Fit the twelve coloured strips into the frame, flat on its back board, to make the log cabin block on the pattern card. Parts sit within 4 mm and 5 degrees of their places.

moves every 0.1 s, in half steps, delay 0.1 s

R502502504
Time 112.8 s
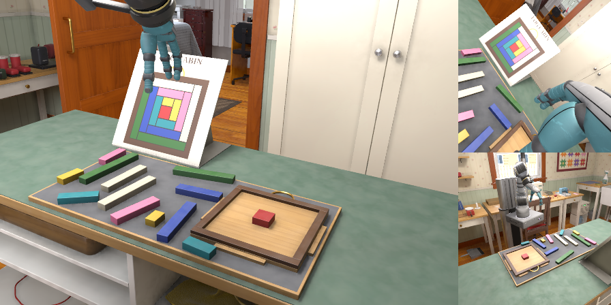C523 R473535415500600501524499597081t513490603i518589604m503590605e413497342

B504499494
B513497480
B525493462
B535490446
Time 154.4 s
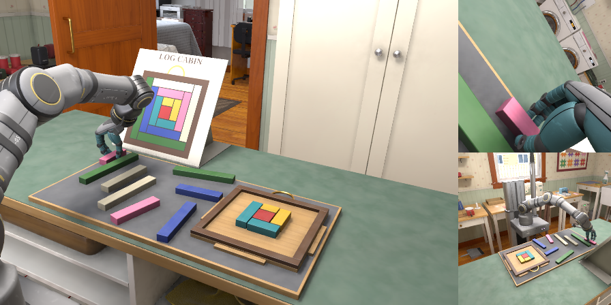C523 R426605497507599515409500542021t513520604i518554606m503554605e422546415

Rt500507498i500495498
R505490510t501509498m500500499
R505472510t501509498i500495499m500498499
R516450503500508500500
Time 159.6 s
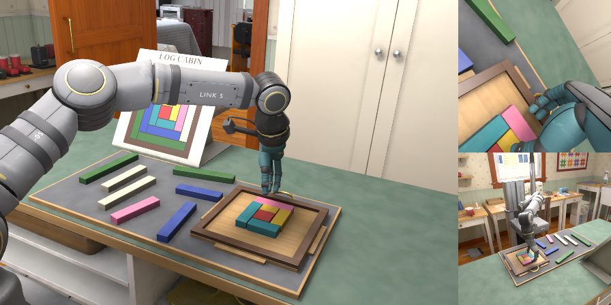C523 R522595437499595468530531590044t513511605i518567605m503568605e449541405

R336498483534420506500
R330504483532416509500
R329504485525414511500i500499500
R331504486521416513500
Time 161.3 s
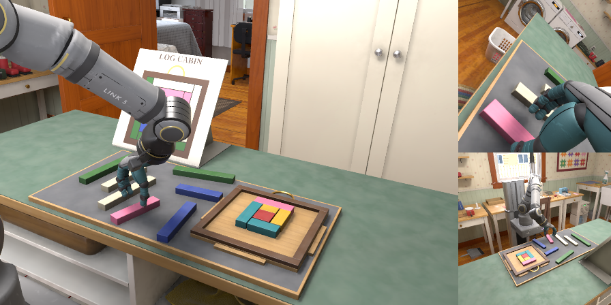C523 R456599431500600500425500567043t513511605i518567605m503568605e425513384

R507542504m500495500
R504534504t500505500i500495500m500495500
R506522502t500505500i500495500m500495500
Rt500505500m500495500
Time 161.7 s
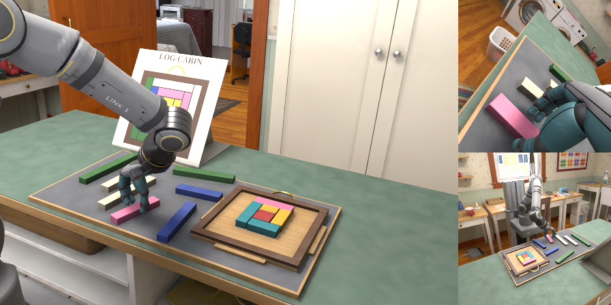C523 R456604431500600500425500567034t513516605i518562605m503562605e426514388

Rt500505500i500496500m500495500
Rt500505500i500496500m500495500
Rt500505500i500496500m500495500
Rt500505500i500495500m500495500
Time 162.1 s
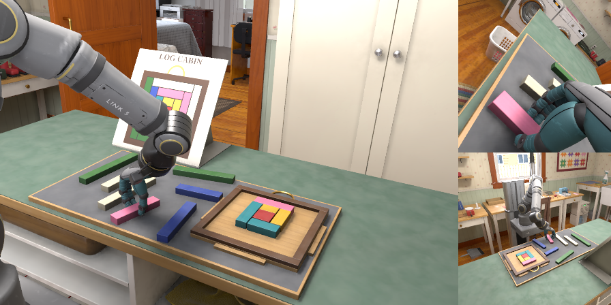C523 R456605431500600500426500567023t513521605i518557605m503557605e426515388

Rt500502499i500499500m500499500
R504498504t500506498i500497499m500498499
R506482505t500508497
R507464504501506499500t500509498i500495499m500496499
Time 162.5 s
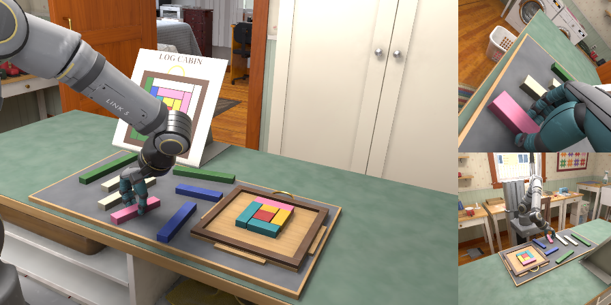C523 R456605431500600500426500567020t513522605i518555605m503555606e426515388

R513454503501528499500
R519454503499554499500
R530462502499574499500m501496498
R540474500497584500500
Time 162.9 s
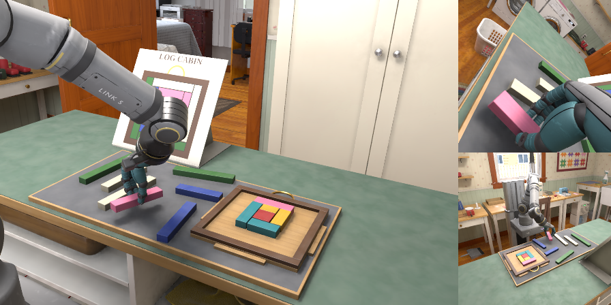C523 R457598431501600500438500578020t513523605i518555606m503555606e425511381

R549484498499586501500
R555494498499586501500
R559500499497586500500
R562506499497586500500
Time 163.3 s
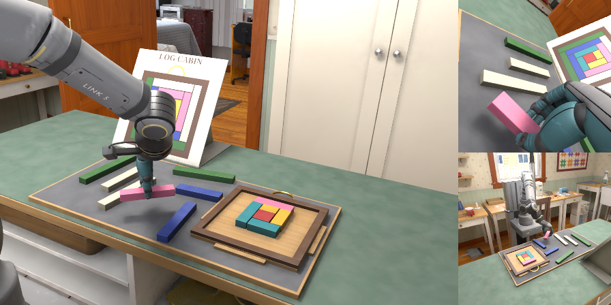C523 R463594430500600499480501598020t513523605i518555606m504555605e425507367

R567508500499586499500
R569508497499586499500
R572508497497586500500
R575506497497586500500
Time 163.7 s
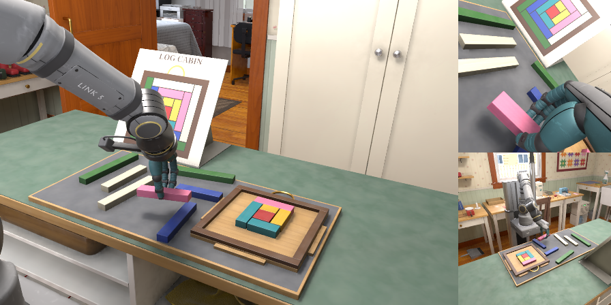C523 R472593428500600498527503596020t513523605i518555606m504555605e427506359

R578506497496586502500
R579506495497586503500
R580506494497586503500
R583506491496586504500
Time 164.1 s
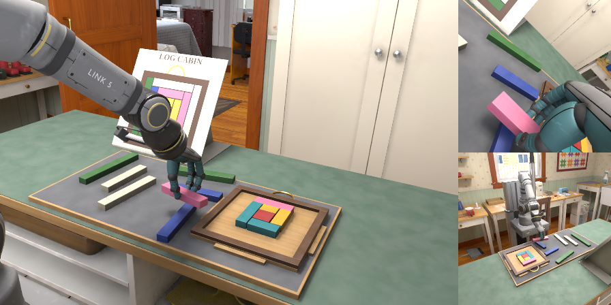C523 R483593427497600497567505574020t513523605i518555606m504555605e427506362

R587504489496586504500
R593502489496588507500
R598502488496588507500
R605502487496586510500t501508498
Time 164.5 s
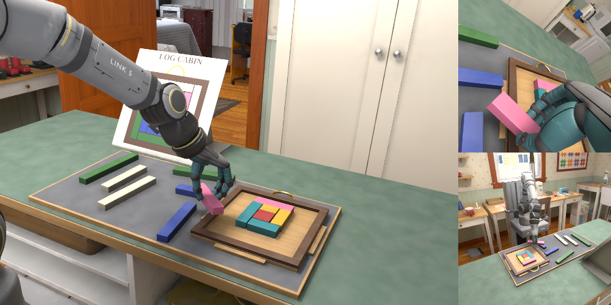C523 R495594425492600498593509535020t513523605i518555606m504555605e429508370

R614502486497586513500
R622502483500584516500
R634502482503578518500
R636502482504570520500
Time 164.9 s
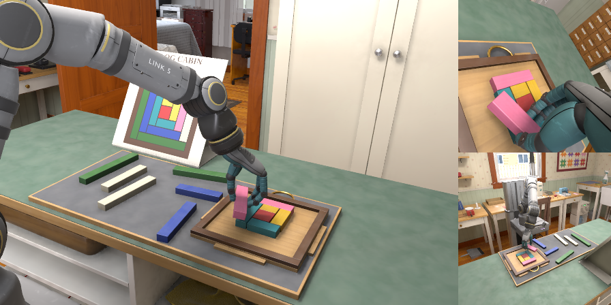C523 R512594423483599502598517488020t513523605i518555606m504555605e436514383

R629504484505554521500
R613508488507540517500
R587514492506524514500
R562520496505514510500
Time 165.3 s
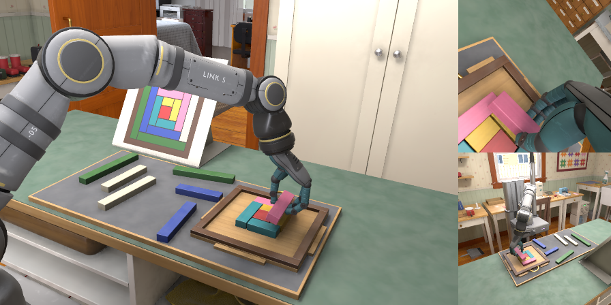C523 R531594420474596511587528460020t513523605i518555606m504555605e452526392

R538518499503508505500
hold
hold
hold
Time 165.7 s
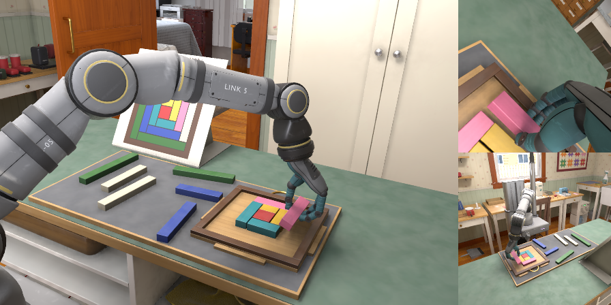C523 R537597419472595514584532457020t513523605i518555606m504555605e459533392

hold
R509516505507498504500
R509530505515498508500
R505534507515498508500
R499526507
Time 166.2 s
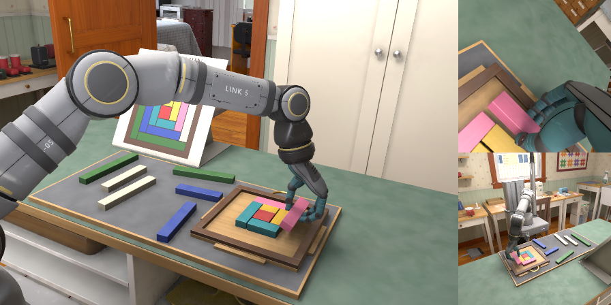C523 R537599419470594517584534458020t513523605i518555606m504555605e460534391

R496518507
R500512506
hold
hold
